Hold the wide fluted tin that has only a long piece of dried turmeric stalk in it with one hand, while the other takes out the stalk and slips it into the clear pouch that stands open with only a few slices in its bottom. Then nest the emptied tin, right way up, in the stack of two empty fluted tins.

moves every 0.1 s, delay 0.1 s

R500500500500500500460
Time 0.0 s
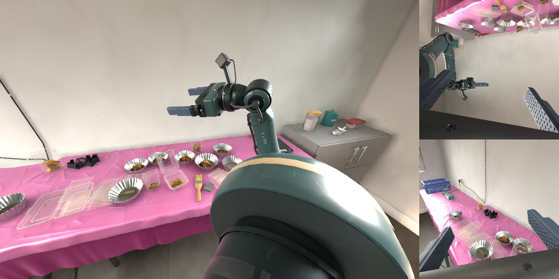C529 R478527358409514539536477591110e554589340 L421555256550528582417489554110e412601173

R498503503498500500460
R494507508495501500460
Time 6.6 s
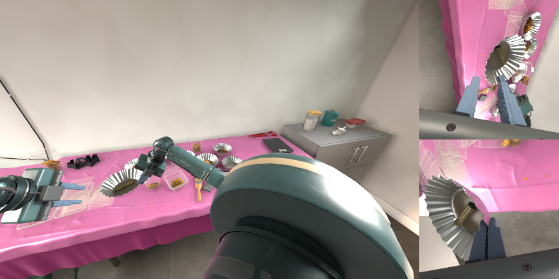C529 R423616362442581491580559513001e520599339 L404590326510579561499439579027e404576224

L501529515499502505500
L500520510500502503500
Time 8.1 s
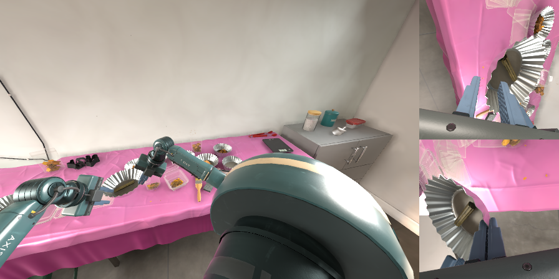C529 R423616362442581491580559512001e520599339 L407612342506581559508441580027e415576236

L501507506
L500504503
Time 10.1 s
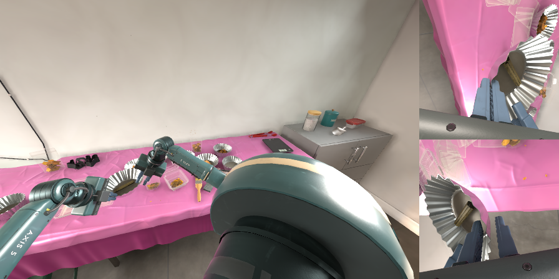C529 R424615362442581491580559512024e520599340 L408616345506581559508441580002e418576239

R513480504496502499500
R515476508491507497508
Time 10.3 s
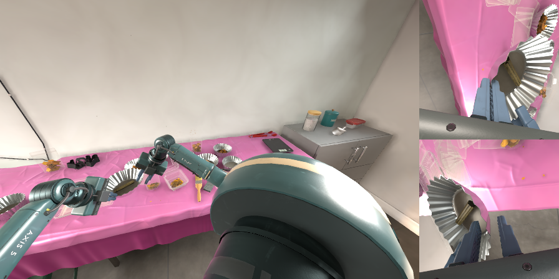C529 R425613363442581491580559511025e521598340 L408617345506581559508441580002e418576239

R514474514485513495500
R509479517479518492500
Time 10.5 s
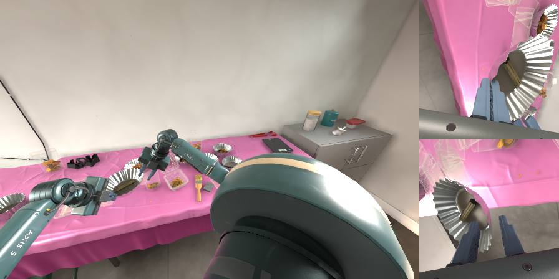C529 R429608365443581489582558504034e521596342 L408616345506581559508441580002e418576239

R502486519475522490500
R491494515474524488500
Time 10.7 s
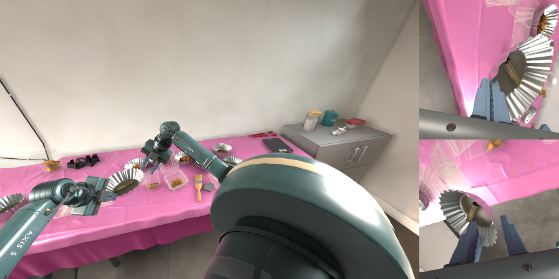C529 R431603369446583483584552484033e518592345 L408616345505581559508441580002e418576239

R480500508474524486500
R473505500476522486500
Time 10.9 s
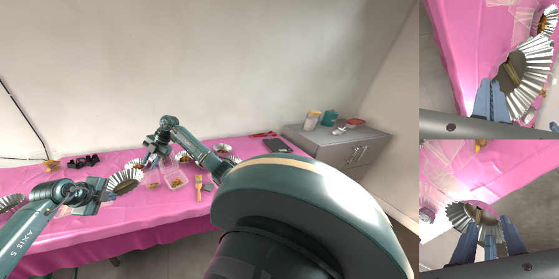C529 R430601372449583477584542466033e512589346 L408617345505581559508441580002e418576239

R470507494480519487500
R474506492486515490500
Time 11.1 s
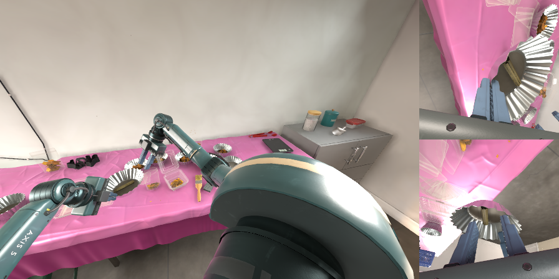C529 R423602372455583467578519441033e503585346 L408617345505581559508441580002e418576239

R482504493492510494500
R490503496496505497500
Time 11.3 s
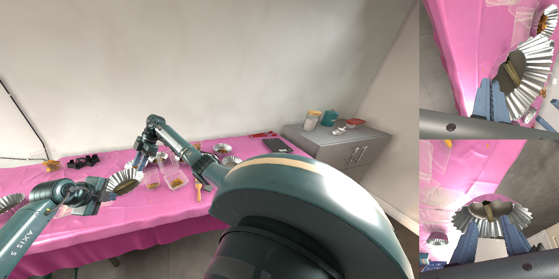C529 R417603370458582462572505430033e495582345 L408617345506581559508441580002e418576239

hold
R499500500500500500500
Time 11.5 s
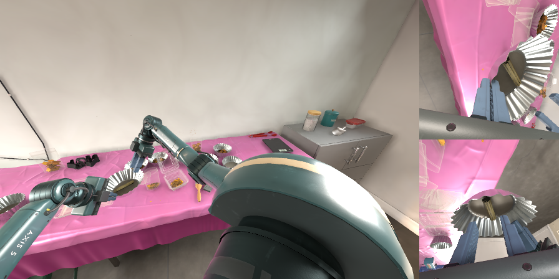C529 R415604369458582461569500427033e493581345 L408616345506581559508441580002e418576239

R500500500500500500500
hold
R499502499
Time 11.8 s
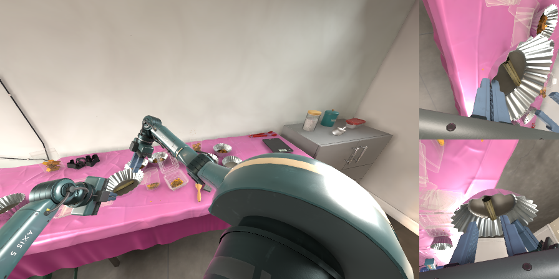C529 R414604369458582461569500427033e493581345 L408616345506581559508441580002e418576239

R497506498
R494512495500499500500
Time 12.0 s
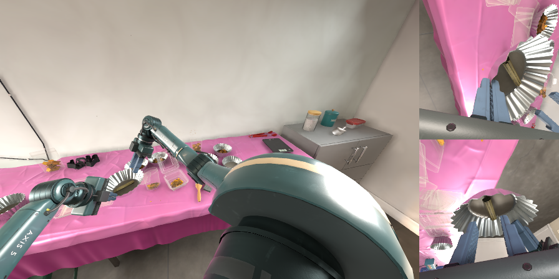C529 R414604369458582461569500427033e493581344 L408617345506581559508441580002e418576239

R491518492
R490523491500499500500
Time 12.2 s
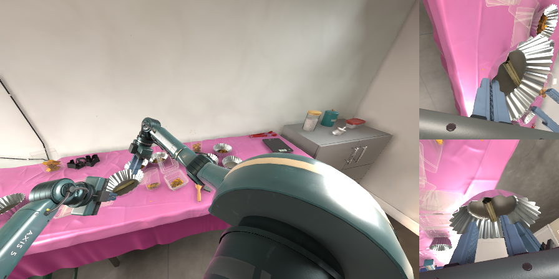C529 R413607368459582461569500428033e492581344 L408616345505581559508441580002e418576239

R489525490e492509490
R491523491500499500500
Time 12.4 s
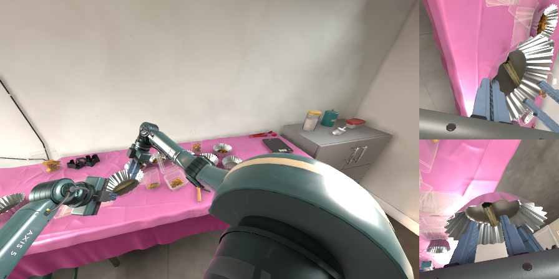C529 R411612366459582460569500428033e491583342 L408617345505581559508441580002e418576239

R493518493
R496512496
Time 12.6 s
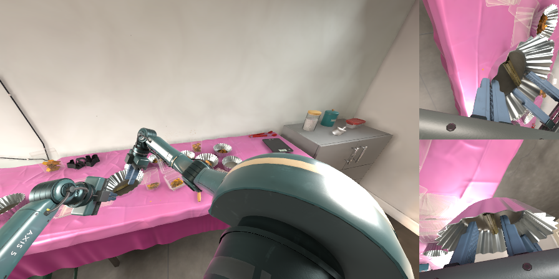C529 R408617364459582460570500429033e489585340 L408617345506581559508441580002e418576239

R498508497
R499506499
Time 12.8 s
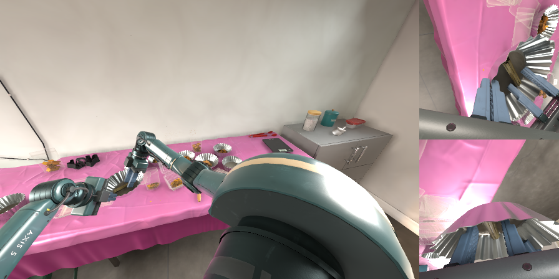C529 R407619363459582460570500429034e489585339 L408617345505581558508442581002e418576239

R499504499
hold
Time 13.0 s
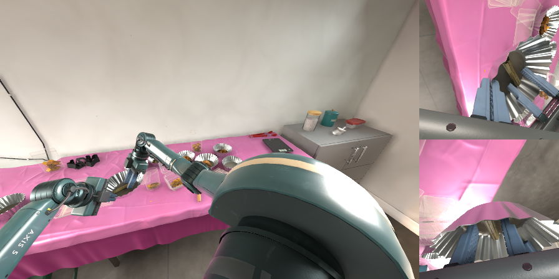C529 R407620363459582460570500429034e489585339 L408617345505582557508443582002e418575240

R500503499500500500477
hold
